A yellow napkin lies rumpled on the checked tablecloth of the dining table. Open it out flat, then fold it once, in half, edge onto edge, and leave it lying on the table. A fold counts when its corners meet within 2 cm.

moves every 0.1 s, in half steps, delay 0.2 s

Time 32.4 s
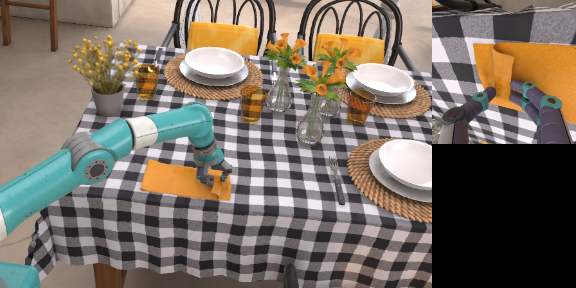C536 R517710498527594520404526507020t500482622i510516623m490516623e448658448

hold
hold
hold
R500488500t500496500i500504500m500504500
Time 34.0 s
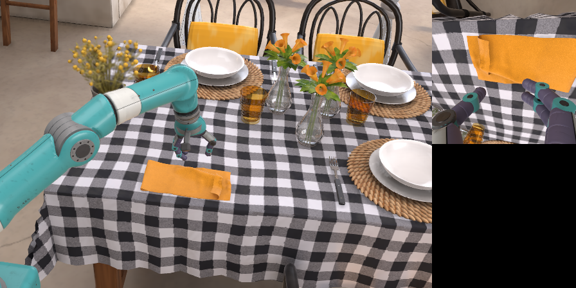C536 R502688498519597516402518505045t500470622i510529623m490529623e441646448

hold
R504510498506500506500t500508500i500492500m500492500
R508522495511502512500t500512500i500488500m500488500
R512534496518502516500t500509500i500491500m500492500
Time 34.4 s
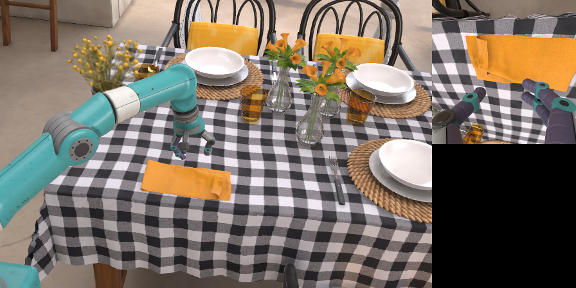C536 R502689498517597517402516506043t500471622i510528623m490528623e442646447

R512540496525502520500t500504499i500497499m500497499
R513544494527504524500t500502500i500497500m500497500
R513544494526506523500t500502500i500498500m500497500
R508528498518504513500t500505499i500495499m500495499
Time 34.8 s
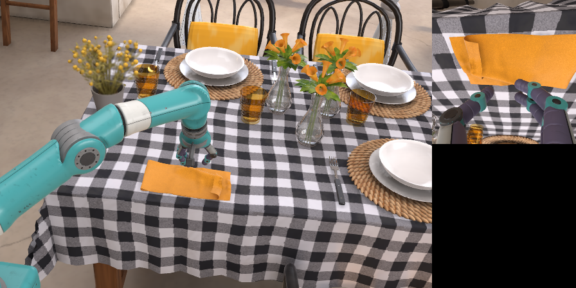C536 R504697497503595532400500509026t500480622i510520623m490520623e447649443

R503510499507502504500t500500501i500499500m500499500
Rt500503499i500497499m500497499
Rt500499501i500501501m500501501
Rt500503499i500498500m500498500
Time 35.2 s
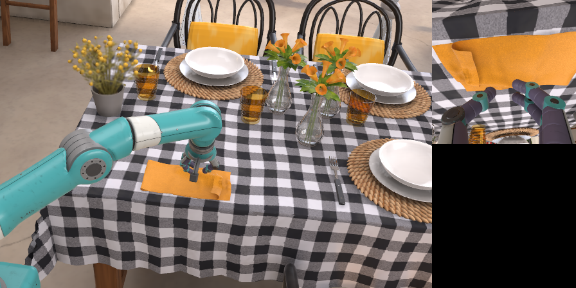C536 R505701497498592539401493511020t500482622i510517622m490516623e449651441

Rt500499501i500500501m500501501
R500500500500502500500
R500504500499508502500m500501500
R502506501496514502500
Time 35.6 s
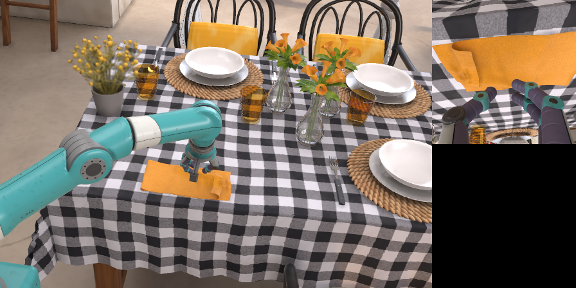C536 R505701497498592539401493512020t500483622i510516623m490516623e449651441

R503510499492522505500
R503514499491528506500
R503516499491530506500
R504516500491532506500
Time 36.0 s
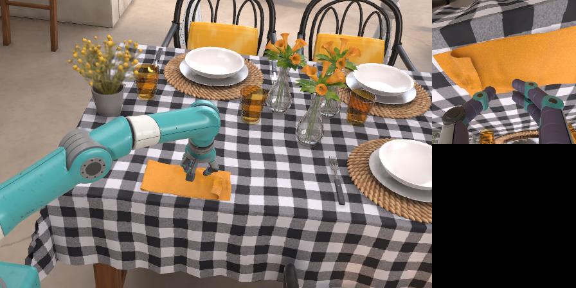C536 R506702496501593536403492524020t500482622i510517623m490517623e449651442

R506516499491532506500
R503518499491528506500
R500528500492518505500
R500534500493510503500
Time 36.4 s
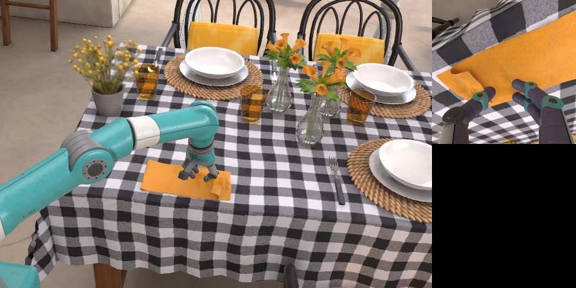C536 R507706496504596528413489548020t500482623i510517623m490517623e449655444

R501528498
R500516500
R494506499497500501500
R486504496493500503500
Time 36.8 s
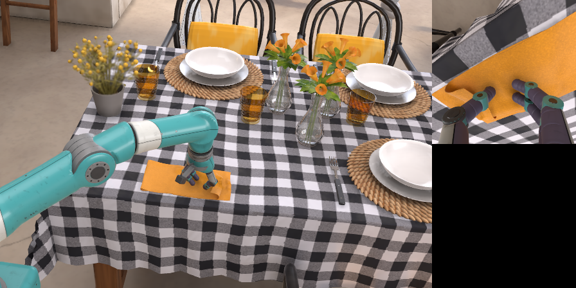C536 R507712496504597525415490552020t500482622i510517623m490517623e450657445

R476504492491500504500
R469504493488500504500
R466504490488500504500
R466504490487500506500
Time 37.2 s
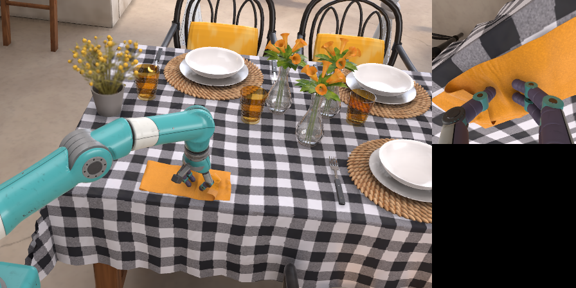C536 R503712494503598519416492553020t500482622i510517623m490517623e447653446

R467504489487500506500
R468504491487500506500
R466504490487500506500
R466504490487500506500
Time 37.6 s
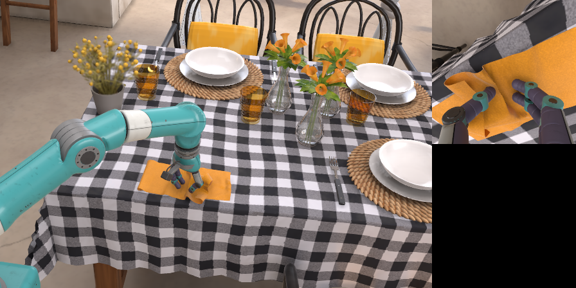C536 R497712492500599511416494554020t500482622i510517623m490517623e445649447

R472506492490500505500
R480504494492500505500
R488498497496500502500
R494486499
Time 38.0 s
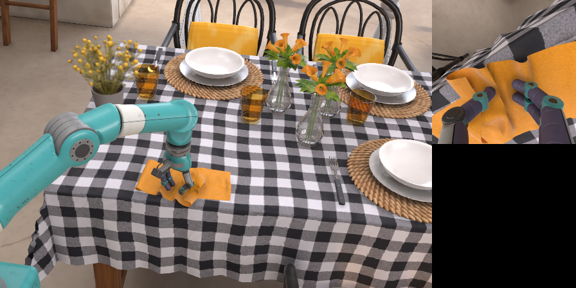C536 R491712491498600503416496554020t500482622i510517623m490517623e442646448

R500468500500496500500
R506454501498488499500
R511460505499478497500
R515474507500470496500
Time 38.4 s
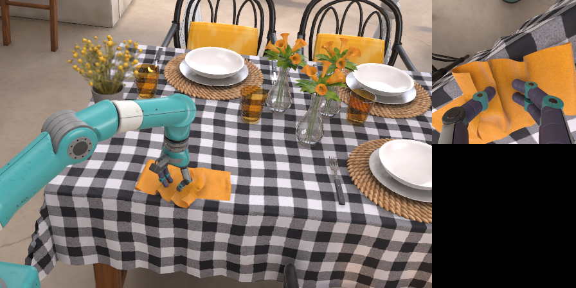C536 R490706490498600502414497551021t500482623i510517623m490517623e441645448

R516482508499466494500
R516484508499466494500
R514490509500472496500
R510492504501482498500
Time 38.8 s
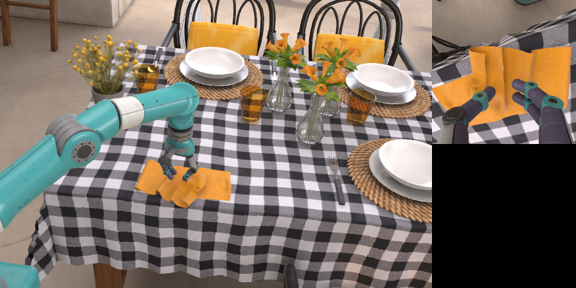C536 R494701492501600501404500529021t500482623i510517623m490517623e443649449

R505496503500490500500
R502498501
hold
hold
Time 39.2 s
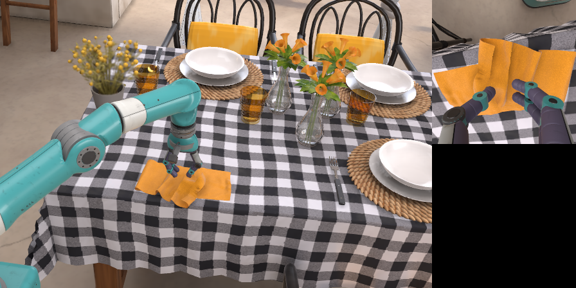C536 R495700493501600502402501520021t500482623i510517623m490517623e444652450

R503506502504506500500t500505500i500495500m500496500
R508510503510512504500t500506500m500495500
R511516505513520506500t500506500i500494500
R515522507516526508500t500505500i500495500m500495500
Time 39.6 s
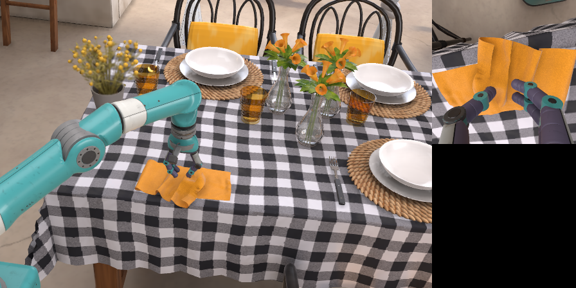C536 R496701493500600505403499524015t500485623i510514623m490514623e444652449

R515524507518526509500t500503499i500498499m500498500
R513522506518524509500t500506497i500495498m500496498
R508524505513516506500t500501500i500499500m500498500
R505528503507508504500
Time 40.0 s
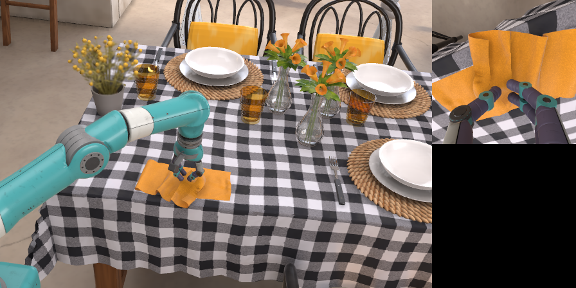C536 R498706494497599515409491539006t500490622i510510623m490511623e446653448

R503526499503504502500
R501520498
R500512500
R502508501
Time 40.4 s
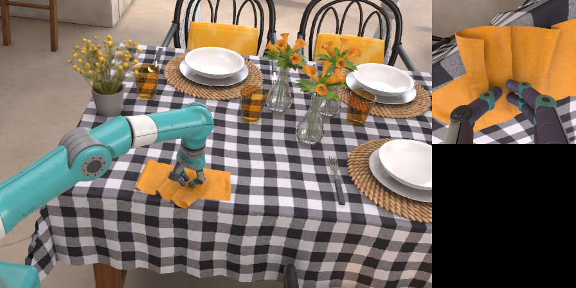C536 R499711495495598521412486545004t500491622i510509623m490509623e448654446

R506504499503500499500
R511504497504500500500
R518502497507498500500
R524502496510498499500t500498501
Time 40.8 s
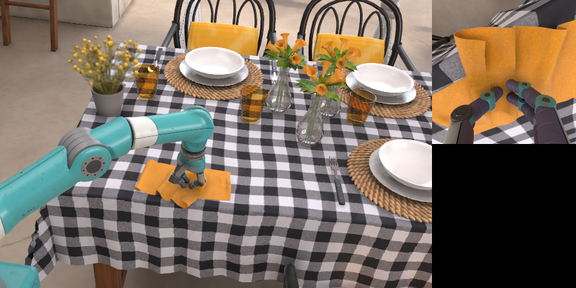C536 R500712495495597522412486544003t500492622i510509623m490509623e448653446

R528502494512498500500
R528502494512498500500t500497501
R523502493509500501500
R515502495507500500500t500496501
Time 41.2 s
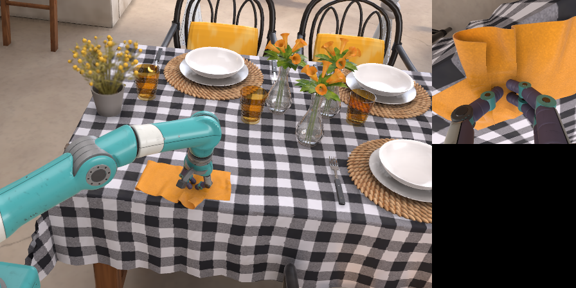C536 R505712494495595530411482542003t500492622i510509623m490509623e452658443

R508502498
hold
Rt500496501
hold
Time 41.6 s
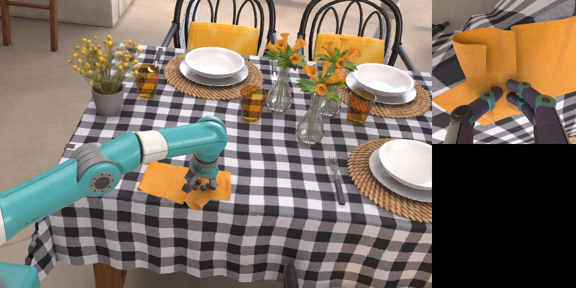C536 R507712493495594533411481541004t500491622i510509623m490509623e453660442

R503502499t500493502i500503500m500503500
R503502499496502495500t500492502
R506502499494502491500t500490502i500505500m500504500
R506502499495502490500t500489501i500505500m500504500
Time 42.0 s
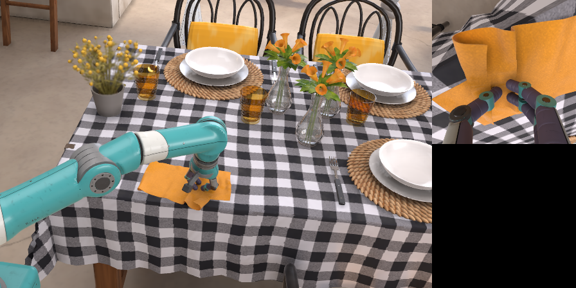C536 R507712493495594533411481541005t500491622i510510623m490510623e453660442

R507502497495502492500t500489501m500504500
R505502496495502492500t500487501i500505500m500505500
R507502497497502493500t500488501i500505500m500505500
R507502497498502496500t500488500i500505500m500505500
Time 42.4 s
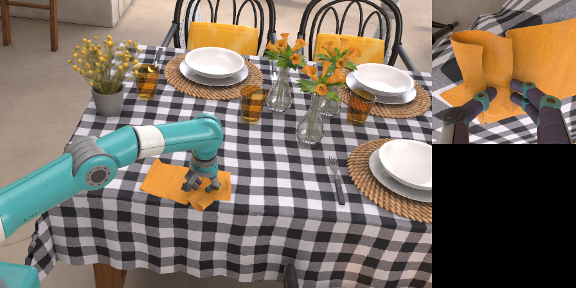C536 R509712493503596529411489544019t500482622i510515623m490515623e451655443

R507502497498502496500t500489500i500506500m500506500
R504502498498502496500t500491500
R504502498t500490500i500506500m500506500
R507502497498500499500t500493500
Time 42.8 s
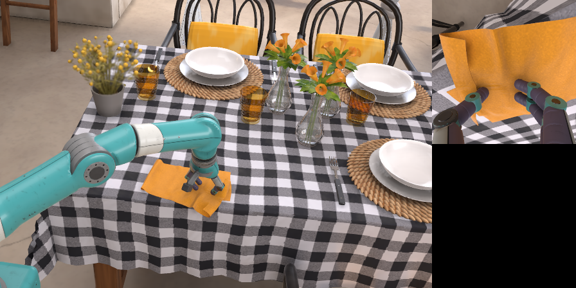C536 R510712492506596527411493545034t500472622i510520623m490520623e450654443

R507502497498500499500t500493500i500507500m500506500
R507500497i500507500
R507500497499502497500t500494500i500510500m500506500
R507502497i500507500
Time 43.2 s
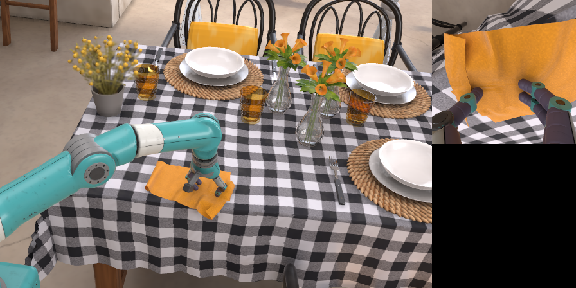C536 R511712491507596526411494545048t500465622i510527623m490527623e451655443

R505500496498500499500t500495500i500507500m500506500
R507500497498500499500t500499500
R506500499t500500501i500508500m500506500
R504500498t500502501
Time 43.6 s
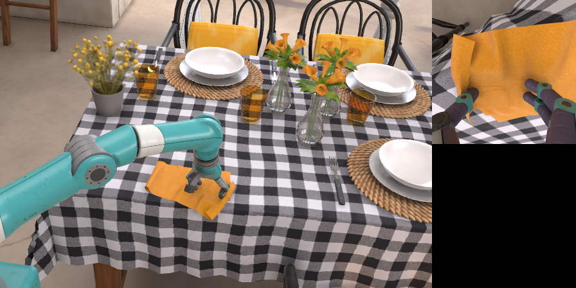C536 R512712491508596526411496546058t500460622i510533623m490532623e451655442

R505500496498500499500i500504500
R504500498i500499500
Rt500501500
R500492500
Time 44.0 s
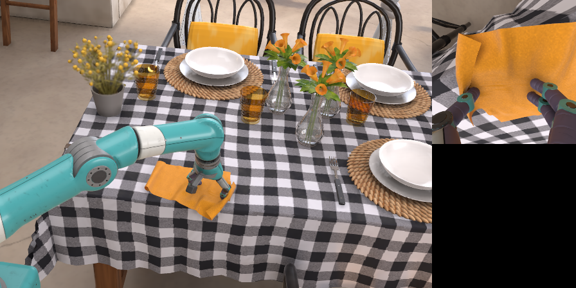C536 R513712490509596525411497546062t500462622i510539623m490536623e451657443

R500482500t500504500i500496500m500496500
R494466501498498499500t500510500i500489500m500495500
R487454506494496499500t500505500m500495500
R470454510485492498500t500505500i500495500m500495500
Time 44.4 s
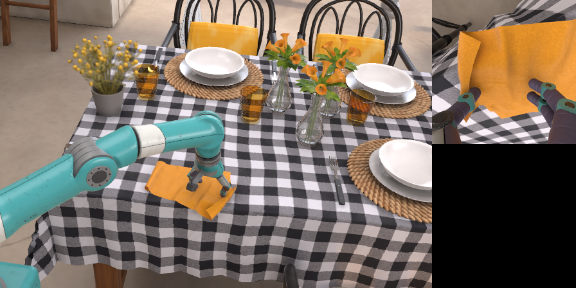C536 R513710490509596525411497546057t500464622i510536623m490535623e451657443

R457464513477490495500t500503500i500496500m500495500
R458474511479490496500t500501500i500499500m500499500
R467484508485492498500t500504499i500496500m500497500
R483492504491496499500t500502500i500499500
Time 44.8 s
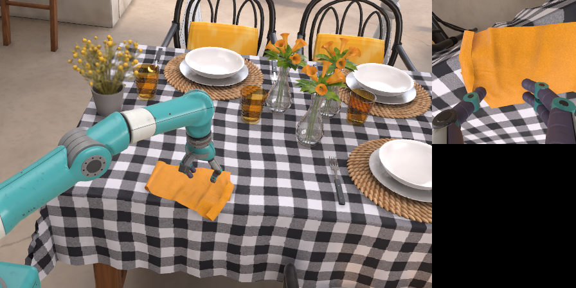C536 R507701492511598514409505540044t500471623i510528623m490529623e448653446

Rt500504499i500498499m500497499
Rt500499500i500501500m500498500
Rt500499500i500501500m500499500
R500502500t500495500i500505500m500504500
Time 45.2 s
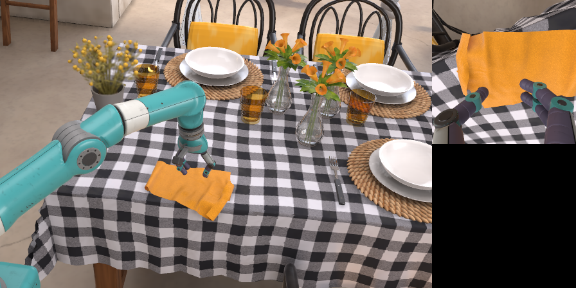C536 R503699493511599509408507538039t500474622i510526623m490527623e445651448

R496506502499504502500t500487500i500513500m500512500
R494512506501508503500t500480500i500520500m500520500
R492514509501508506500t500476500i500523500m500523500
R491514506501508506500t500483500i500517500m500518500
